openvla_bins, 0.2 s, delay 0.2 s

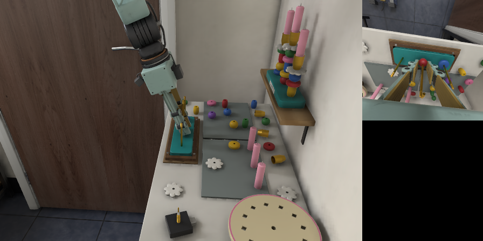R 10 16 969, 35 80 49, 8 -54 84, 30. Base. Camera 599, -1 -84 -54

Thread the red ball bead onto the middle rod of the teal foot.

128 128 128 128 128 128 58 128 128 128
